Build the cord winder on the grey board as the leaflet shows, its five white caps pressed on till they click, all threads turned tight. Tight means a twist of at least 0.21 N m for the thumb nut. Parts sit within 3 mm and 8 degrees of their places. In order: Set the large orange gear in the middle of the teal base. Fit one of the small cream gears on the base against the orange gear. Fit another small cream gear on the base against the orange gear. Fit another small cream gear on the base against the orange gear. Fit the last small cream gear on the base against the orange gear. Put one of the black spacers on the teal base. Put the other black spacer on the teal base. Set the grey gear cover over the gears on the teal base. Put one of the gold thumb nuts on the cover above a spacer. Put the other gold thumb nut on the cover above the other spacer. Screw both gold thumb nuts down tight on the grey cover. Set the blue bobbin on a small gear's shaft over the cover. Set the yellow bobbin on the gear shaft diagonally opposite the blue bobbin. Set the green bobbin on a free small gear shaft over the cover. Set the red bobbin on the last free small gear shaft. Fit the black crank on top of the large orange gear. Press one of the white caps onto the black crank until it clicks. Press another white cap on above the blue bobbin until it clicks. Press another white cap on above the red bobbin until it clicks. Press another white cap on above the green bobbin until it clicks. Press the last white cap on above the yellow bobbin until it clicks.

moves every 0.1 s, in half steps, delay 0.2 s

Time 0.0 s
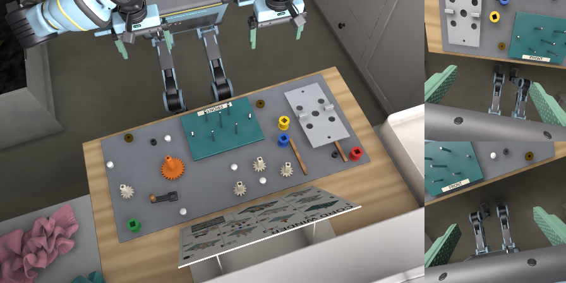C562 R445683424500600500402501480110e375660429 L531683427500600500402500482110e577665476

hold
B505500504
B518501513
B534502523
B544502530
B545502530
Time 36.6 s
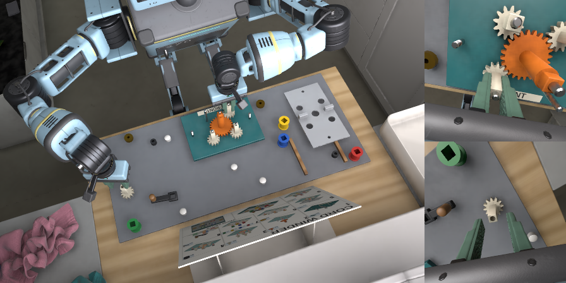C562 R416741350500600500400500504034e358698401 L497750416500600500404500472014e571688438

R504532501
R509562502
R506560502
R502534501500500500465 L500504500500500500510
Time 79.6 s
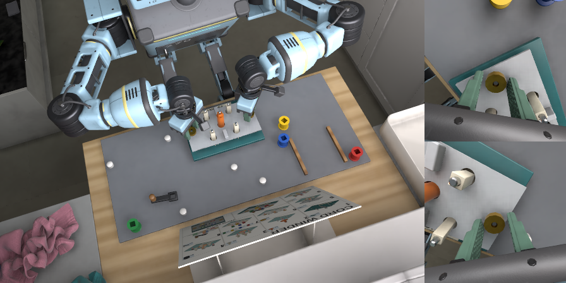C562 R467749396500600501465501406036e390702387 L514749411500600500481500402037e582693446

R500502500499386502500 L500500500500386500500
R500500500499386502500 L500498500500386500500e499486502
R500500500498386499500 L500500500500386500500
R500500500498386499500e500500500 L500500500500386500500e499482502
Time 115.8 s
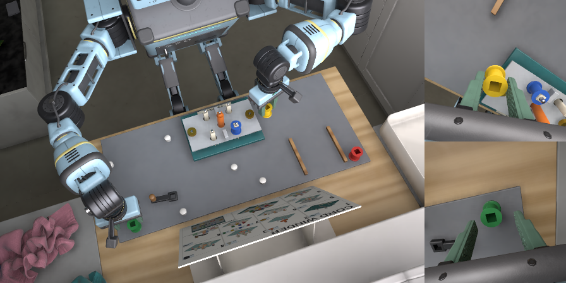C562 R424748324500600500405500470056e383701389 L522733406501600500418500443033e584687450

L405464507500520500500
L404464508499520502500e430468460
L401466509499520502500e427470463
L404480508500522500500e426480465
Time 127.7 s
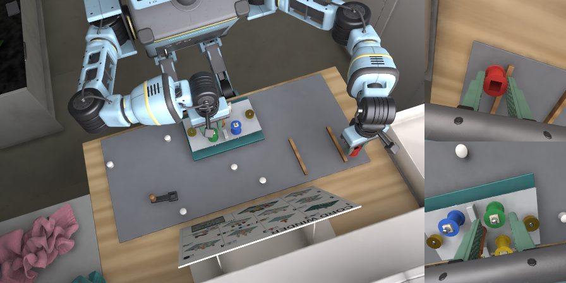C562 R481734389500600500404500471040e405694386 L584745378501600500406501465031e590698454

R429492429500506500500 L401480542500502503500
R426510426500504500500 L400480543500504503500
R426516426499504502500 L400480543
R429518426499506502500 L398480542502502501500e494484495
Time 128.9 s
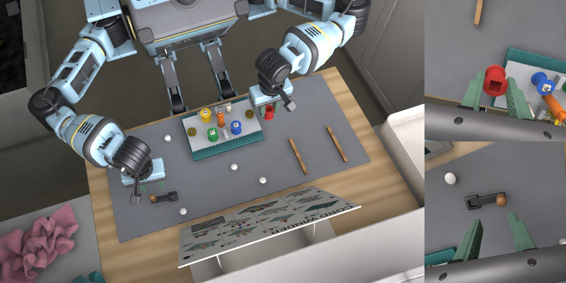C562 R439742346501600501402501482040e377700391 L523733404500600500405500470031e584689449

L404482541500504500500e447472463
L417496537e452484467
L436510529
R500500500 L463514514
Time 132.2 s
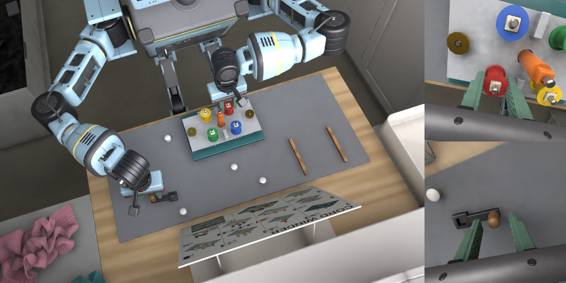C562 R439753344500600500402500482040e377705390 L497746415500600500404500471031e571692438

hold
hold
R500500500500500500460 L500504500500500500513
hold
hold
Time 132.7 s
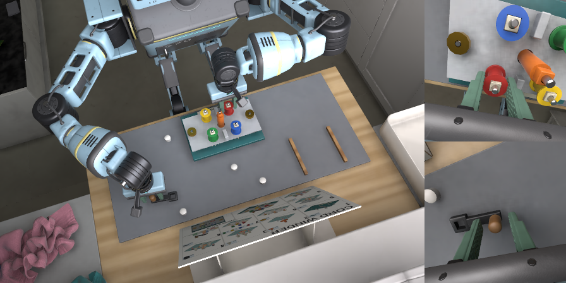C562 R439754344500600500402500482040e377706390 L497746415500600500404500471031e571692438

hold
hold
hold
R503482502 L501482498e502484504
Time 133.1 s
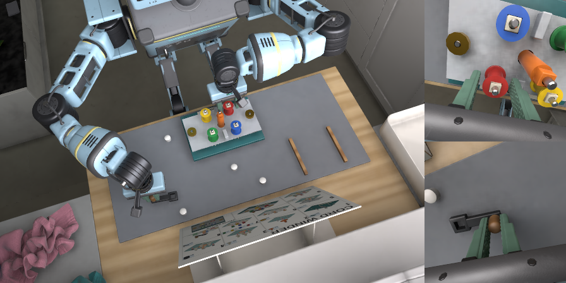C562 R438754344500600500402500482016e377706390 L497747415500600500404500471044e571692437

R509452512e503492500 L501452498e498466506
R524432534500498500500e507468498 L515436491500500500497
R543436559500496500500e510462497 L539442477
R556442575500494500500e511468499 L561462462
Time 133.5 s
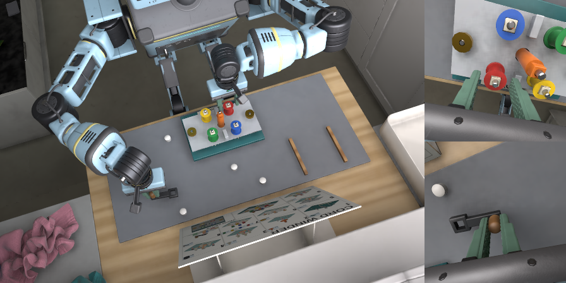C562 R441746348500600500402500482016e377702390 L499738415500600500404500471044e571687439

R560452583e518476496 L576488453
R560454586503496500500e528476494 L584508449
R560456586503494500500e533476493 L584518449
R560456588501494498500e538472494 L582522448
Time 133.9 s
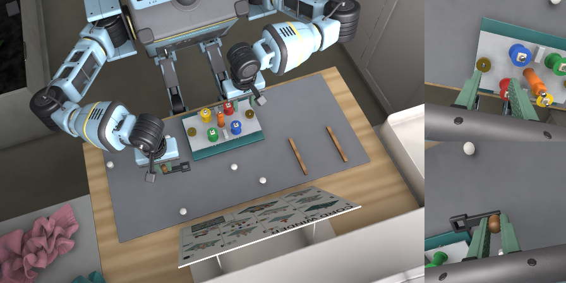C562 R453734365500600500402500478016e381696390 L514734405500600500404500472041e579688445

R559458587501494498500 L584524449
R560460588501494498500 L584524449
R561464587 L582528450
R558474581500496500500 L581532449498500499500
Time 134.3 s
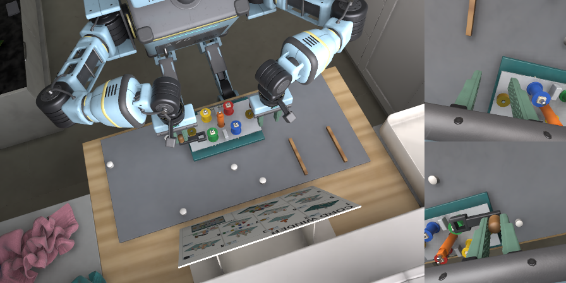C562 R466725384500600500403500474016e391690388 L532739394500600501404500472041e585692449

R548496571501494498500e550486498 L576542453
R533510549503494500500e528492500 L558548462
R514512521e516498500 L536550477
R503506505e504506498 L517536488
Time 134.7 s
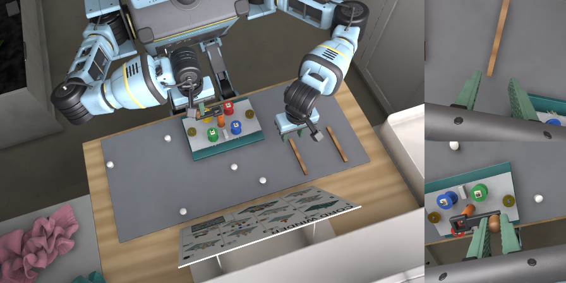C562 R476723399500600500404500471016e401687388 L548748384500600501404500472041e587698450

R500504500e496504499 L505518497
Re500500500
hold
hold
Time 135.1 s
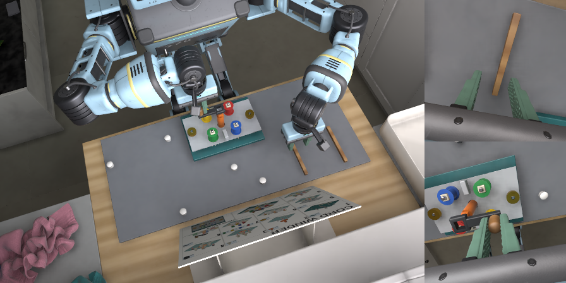C562 R476724399500600500405500470016e402687388 L550752382500600500404500472041e587700450

hold
hold
hold
R499504502
R498508503
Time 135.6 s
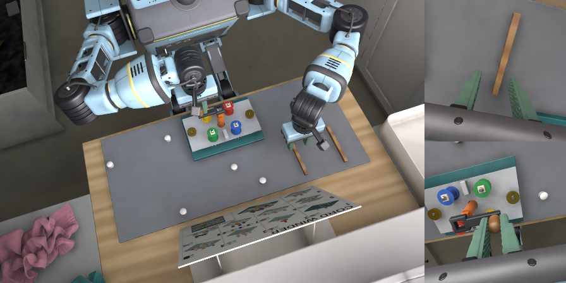C562 R476724399500600500405500470016e402687388 L550752382500600500404500471041e587700450

R499512502
R500512500
R500512500
R500510500
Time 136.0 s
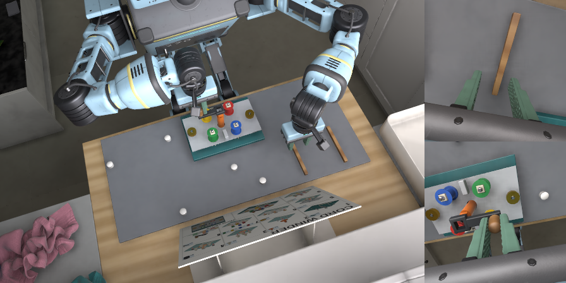C562 R476727400500600500405500470016e401688387 L550752382500600500404500471041e587700450

R500510500
R500512500
R500512500
R502512501
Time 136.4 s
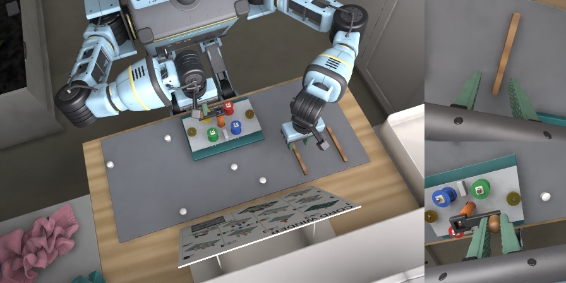C562 R476729400500600500405500470016e401690387 L550752383500600500404500471041e587700450

R502510501
R502510501
R502510501
R500508500
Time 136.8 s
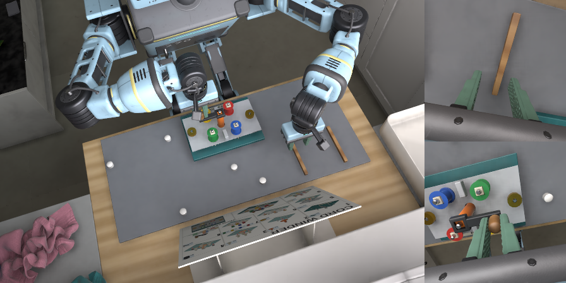C562 R476732400500600500405500470016e401691387 L550752383500600500404500471041e587700450

hold
hold
R500500500500500500500
hold
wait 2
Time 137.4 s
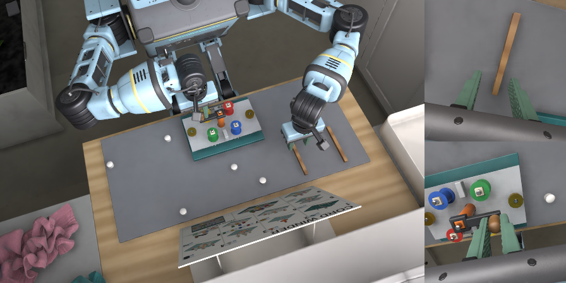C562 R476732400501600500405501470016e401691387 L550752383500600500404500471041e587700450

R500500500500500500512
hold
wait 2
R500490500 L490500497
R500458500 L462500487
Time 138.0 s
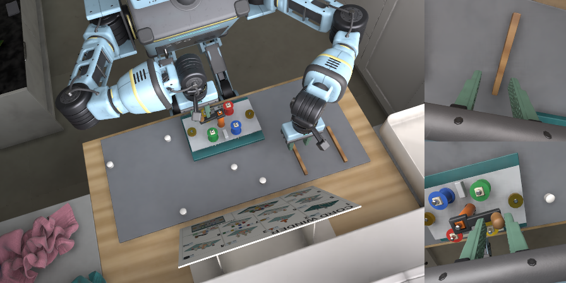C562 R476732400501600500405501470028e401691387 L550752382500600500404500471041e587700450

R490436497499500502514 L431500478
R458446492e463462511 L409500474
R430478488e425472515 L400500469
R417522488e408502514 L395498468
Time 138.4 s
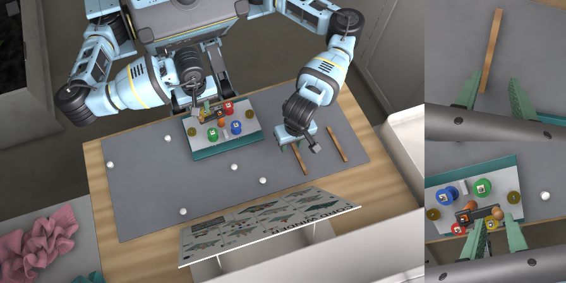C562 R473722399500600500405500470028e398685388 L537752379500600500404500472041e579700442

R415558489 L395500468
R419574487 L400500469
R423578488 L405500471
R426582490 L422500476
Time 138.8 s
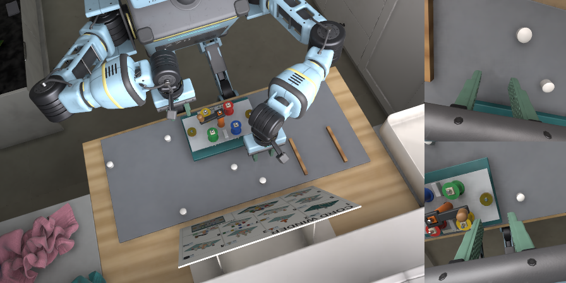C562 R457729397500600500405500470042e378690391 L517752372500600501404500471041e562700432

R435582492 L444500484
R455574495 L473500492
R477556497e474520513 L494500498
R491530498
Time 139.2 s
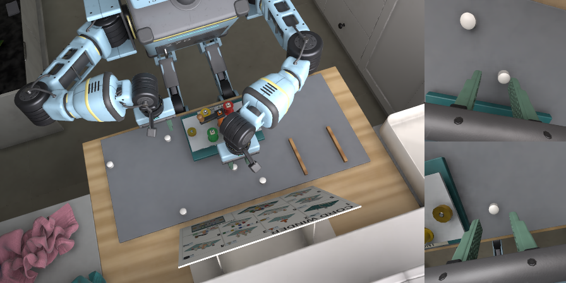C562 R442747395501600500404501470042e364701397 L502752368500600501404500472041e551700427

hold
hold
L493516499
L490532500
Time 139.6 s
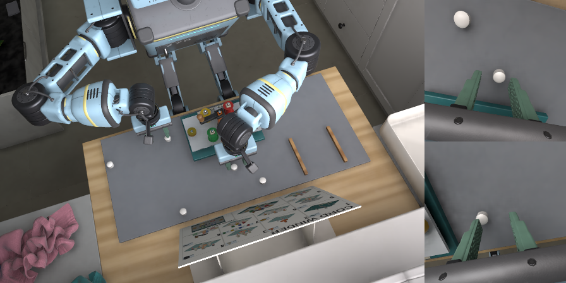C562 R440753395500600500405501470042e363702397 L502752368500600500404500471041e551700427

L492532501
L497522500
hold
L500504500
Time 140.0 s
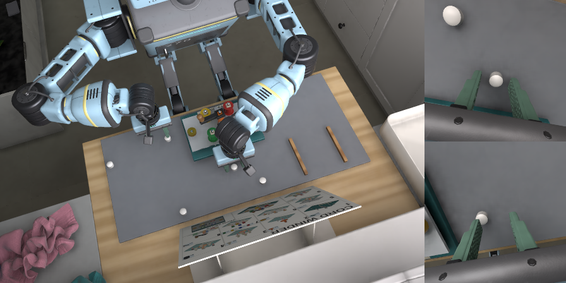C562 R440752394500600500404500470042e363702397 L500758368500600500404500471041e550703427

hold
L500500500500500500460
hold
hold
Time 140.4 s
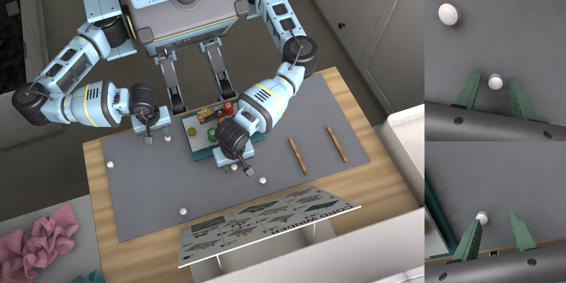C562 R440752394500600500404500470042e363702397 L500759368500600500404500471036e550703427

hold
hold
hold
L499482504
L496448512
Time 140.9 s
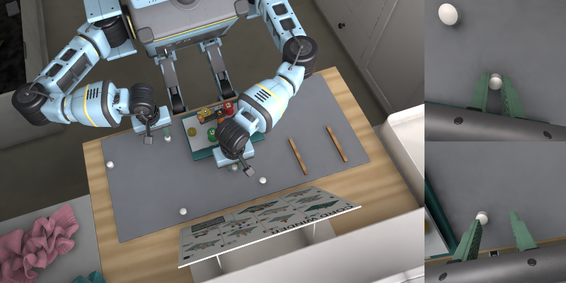C562 R440752394500600500404500470042e363702397 L500759368500600500404500471018e550703427

L492426529
L487420556
L482422575e530452516
L478426582e532454520
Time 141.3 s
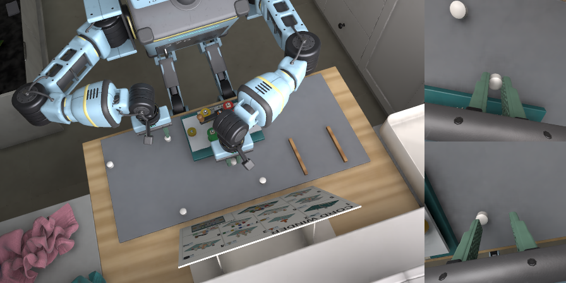C562 R440752394500600500404501470042e363702397 L499747373500600500404500471018e553696428

L479430585e525458517
L477430587e519460518
L478448579502500501500e516468515
L482486568e514484511
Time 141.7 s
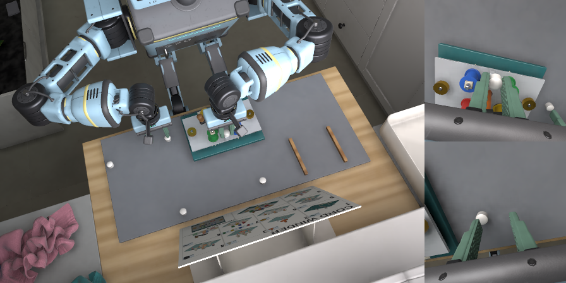C562 R440752394500600500404501470042e363702397 L495731391500600499404500472018e559686432

L488508547e511498506
L494512521
L498508503
hold
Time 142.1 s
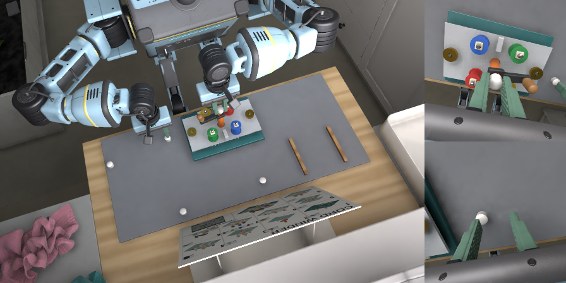C562 R440752394500600500404500470042e363702397 L491728403500600499404500472018e561684434

hold
hold
hold
L499504502
L498508503
